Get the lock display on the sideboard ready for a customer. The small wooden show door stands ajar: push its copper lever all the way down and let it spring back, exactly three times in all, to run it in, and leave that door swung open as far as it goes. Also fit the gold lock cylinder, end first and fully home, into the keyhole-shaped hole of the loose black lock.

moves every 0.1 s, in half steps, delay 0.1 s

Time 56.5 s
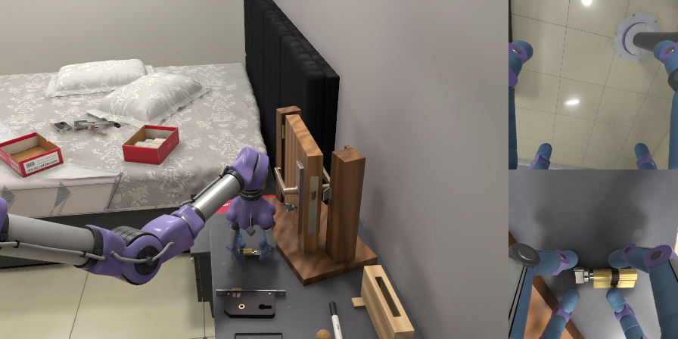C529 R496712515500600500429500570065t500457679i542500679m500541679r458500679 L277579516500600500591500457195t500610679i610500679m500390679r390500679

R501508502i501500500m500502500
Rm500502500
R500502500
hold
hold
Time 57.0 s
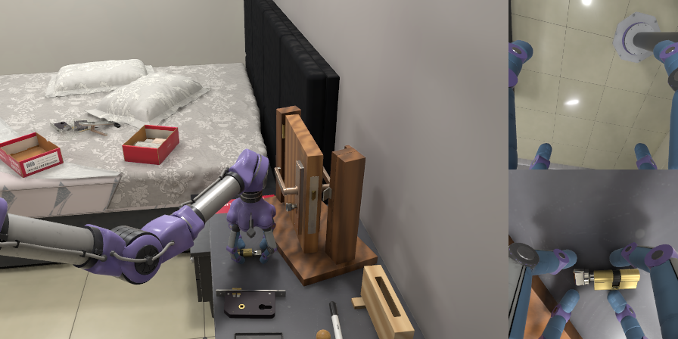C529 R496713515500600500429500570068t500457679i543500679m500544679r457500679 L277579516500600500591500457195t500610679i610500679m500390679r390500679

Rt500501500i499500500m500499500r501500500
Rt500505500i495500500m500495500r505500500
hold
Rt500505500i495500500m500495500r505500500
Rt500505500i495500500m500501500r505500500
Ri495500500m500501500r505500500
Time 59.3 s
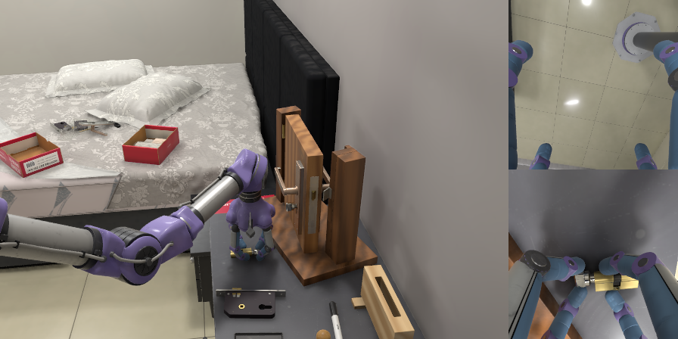C529 R496713515504600500428503569049t500471678i526499677m499539678r473502678 L277579516500600500591500457195t500610679i610500679m500390679r390500679

R491488505503490471500i492504497r510496496
R487484505504488469500
R487484505503488467500
R484486504505488466500
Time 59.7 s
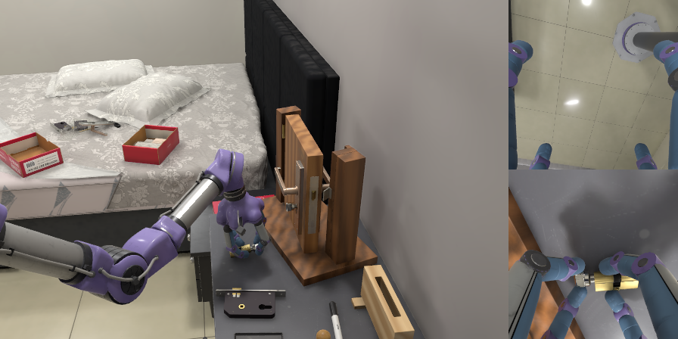C529 R494709516526597504424518563049t500471678i526499678m499539678r473501678 L277579516500600500591500457195t500610679i610500679m500390679r390500679

R483488502505488466500
R483488502506488468500t500509496i493505496r510496495
R483488502508488467500
R484490499510488466500
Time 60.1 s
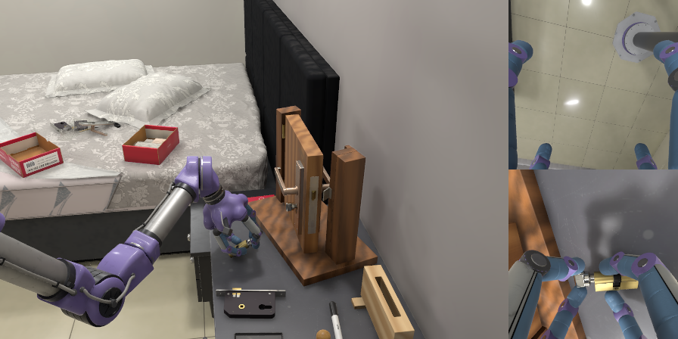C529 R492706517548587512425533557049t500471678i526499677m499539678r473501678 L277579516500600500591500457195t500610679i610500679m500390679r390500679

R481492498510488466500
R480492497511488468500
R480494497511488468500
R482496496511488468500i493505497m503488496r510495495
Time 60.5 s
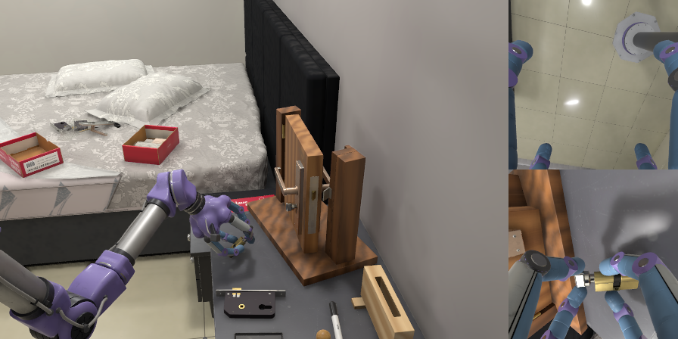C529 R488704517566572523430547554049t500471678i526499677m498539678r473501678 L277579516500600500591500457195t500610679i610500679m500390679r390500679

R481496494512486467500
R481498494513486469500
R482498491513488469500
R482500491515488468500
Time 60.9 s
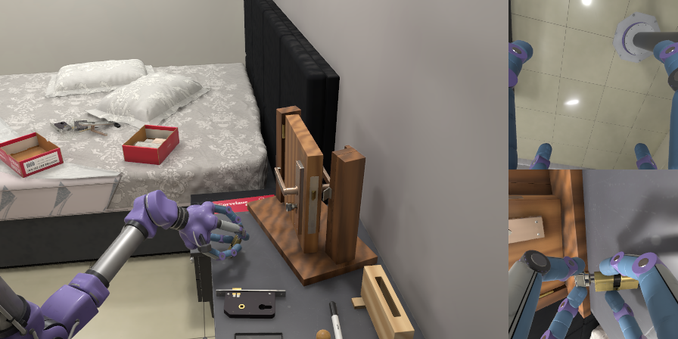C529 R485702516578552535437558552049t500471678i526499678m499539678r473501678 L277579516500600500591500457195t500610679i610500679m500390679r390500679

R482500491516488470500
R482502491516488470500
R484504490518488469500r509494496
R486496489515490477500
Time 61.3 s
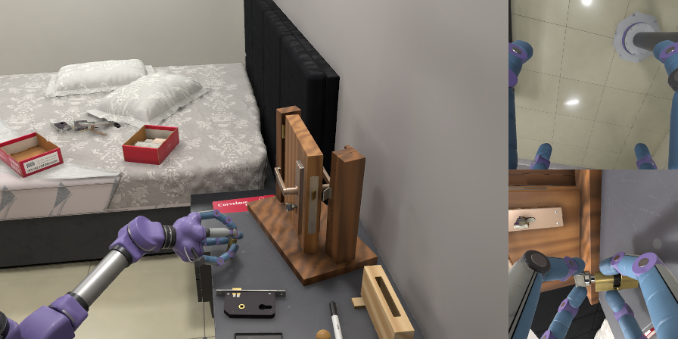C529 R481701515584529547447565554049t500471678i526499678m499539678r473501678 L277579516500600500591500457195t500610679i610500679m500390679r390500679

R491480491509494487500
R501468484506502490500
R507462470505508493500
R512472453505514493500
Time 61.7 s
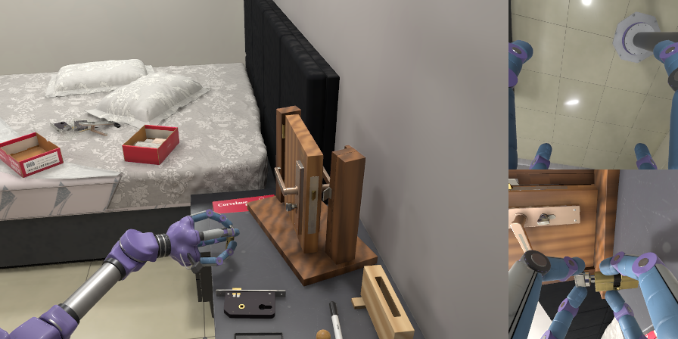C529 R481695511586519548453567558049t500471678i526499678m499539678r473501678 L277579516500600500591500457195t500610679i610500679m500390679r390500679

R519486439507518492500
R523498426508522494500
R527502417506526495500
R527502417506526495500t500509496m503488496r509493496
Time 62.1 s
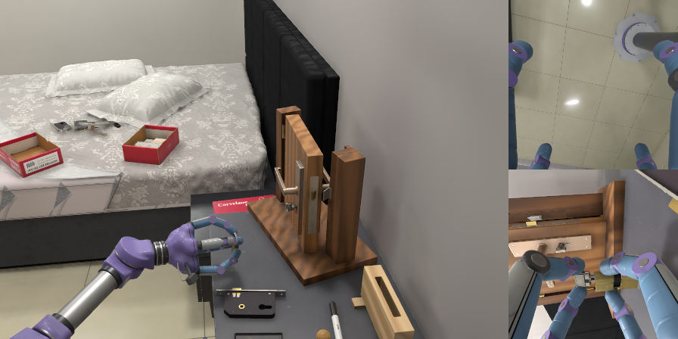C529 R486694495593513535465565567049t500471678i526499678m499539678r473501678 L277579516500600500591500457195t500610679i610500679m500390679r390500679

R527500417506526495500
R529500416504528496500
R530502418504528496500
R526502424504526496500
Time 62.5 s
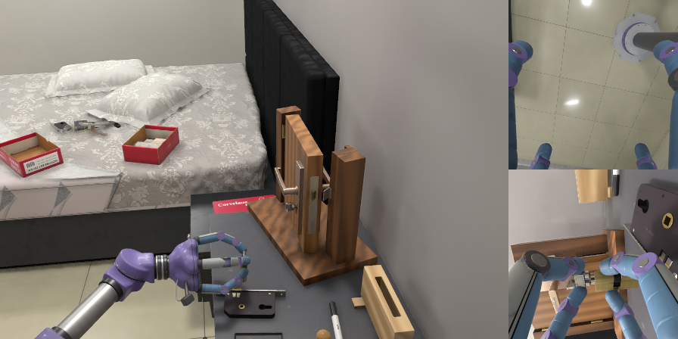C529 R492694476598509518481563575049t500471678i526499678m499539678r473501678 L277579516500600500591500457195t500610679i610500679m500390679r390500679

R521502436503522496500
R516506456503516496500
R510516475501510497500
R504520489501506497500
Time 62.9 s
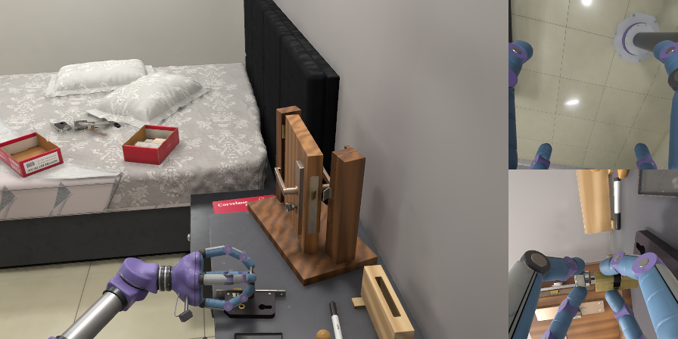C529 R495695466600506507491562578049t500471678i526499678m499539678r473501678 L277579516500600500591500457195t500610679i610500679m500390679r390500679

R498516496
R497508499
R500504500
hold
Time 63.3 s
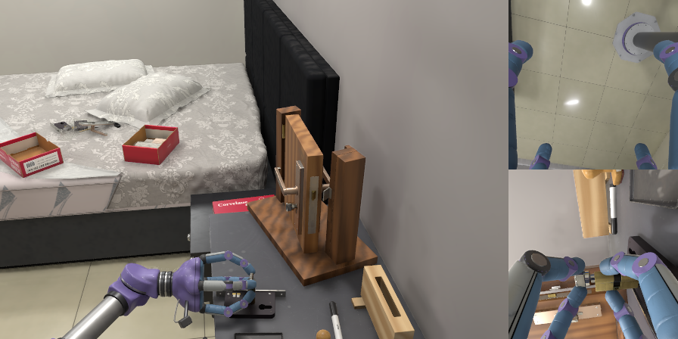C529 R495697465600505506492562578049t500471678i526499678m499539678r473501678 L277579516500600500591500457195t500610679i610500679m500390679r390500679

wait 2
R500500500
R500502500t500508497i494504498m502491497r507496498
Rt500503499i498501499m501497499r502498499
Rt500499500i501500500m500501500r499500500
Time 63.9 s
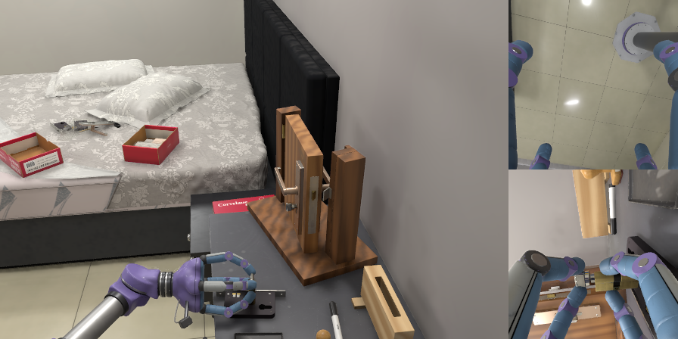C529 R495698465600505505493562578049t500471679i526499678m499540678r472501678 L277579516500600500591500457195t500610679i610500679m500390679r390500679

Rt500497500i503500500m500503500r497500500
Rt500495500i505501500m500505500r495499500
Rt500483499i520501500m501515500r482498500
Rt500483499m501513500
Rt500490500i514501501m501506501r488499501
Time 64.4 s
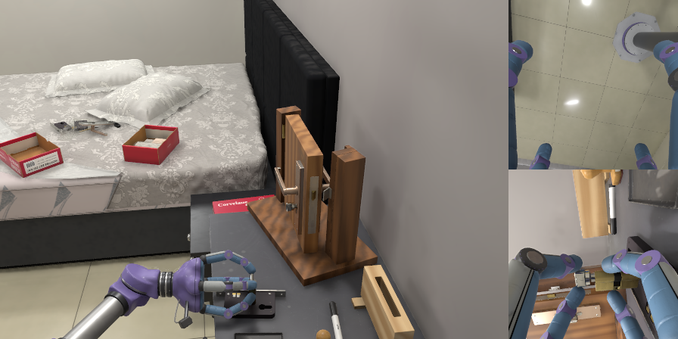C529 R495698465600505506493562578071t500459678i537499678m499549678r462501678 L277579516500600500591500457195t500610679i610500679m500390679r390500679

Ri505501501m500497501
Rt500501501m500493501
Rm500494500
hold
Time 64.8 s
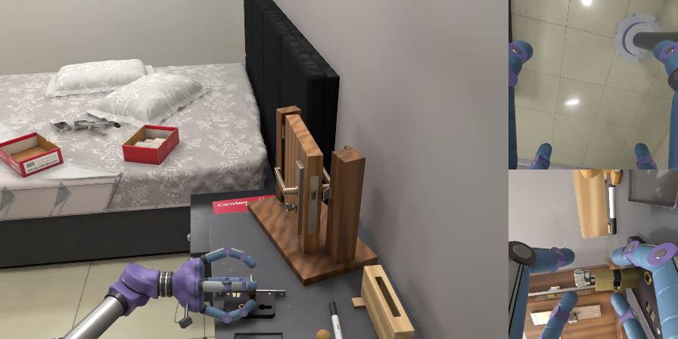C529 R495698465600505506492562578076t500453679i546500679m500549679r454500679 L277579516500600500591500457195t500610679i610500679m500390679r390500679

hold
hold
R500498500
R500496500
R500496500
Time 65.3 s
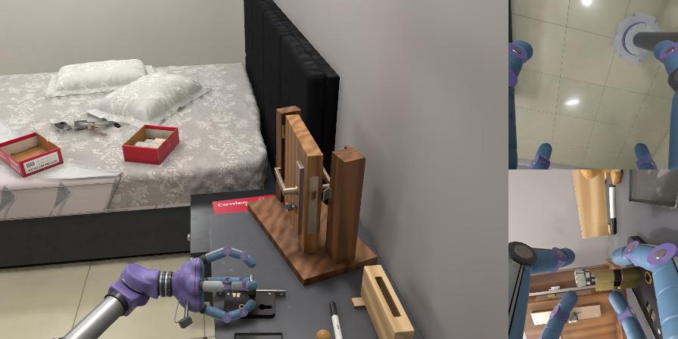C529 R495697465600505506492562578074t500454679i546500679m500547679r454500679 L277579516500600500591500457195t500610679i610500679m500390679r390500679

R500496500
R497492499
R483482497500498504500
R467470497498496510500
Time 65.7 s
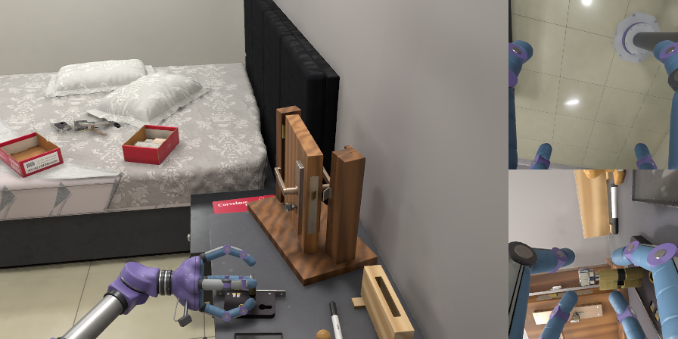C529 R494695465600506506491562578074t500454679i546500679m500547679r454500679 L278579516500600500591500457195t500610679i610500679m500390679r390500679

R467448497498492514500
R477428498497490517500
R493414499497490520500
R504412500497492520500
